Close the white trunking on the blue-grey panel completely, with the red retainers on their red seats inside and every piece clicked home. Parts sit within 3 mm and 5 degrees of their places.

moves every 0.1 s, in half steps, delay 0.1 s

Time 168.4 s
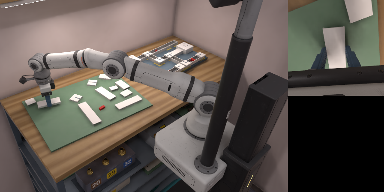C538 R388710503500600500460500592042e477640478

R571432541500496500500
R600452555500494500500
R616476564500494500500
R621494567499494498500
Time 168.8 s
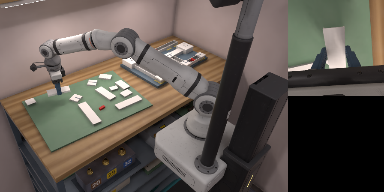C538 R404699511500600500457500590042e486618481

R622498569499494498500
R624498568499494498500
R624498568502494499500
R622500569502494499500
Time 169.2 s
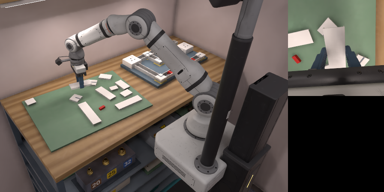C538 R429698525500600500453500588042e501600487

R621500567500494500500
R621500567499494498500
R622498569499494498500
R622498569502494499500
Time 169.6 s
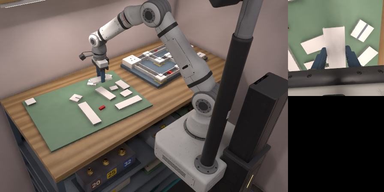C538 R454699539500600500449500586042e515590493

R621498567502494499500
R621498567502494499500
R621500567499494498500
R622500569499494498500
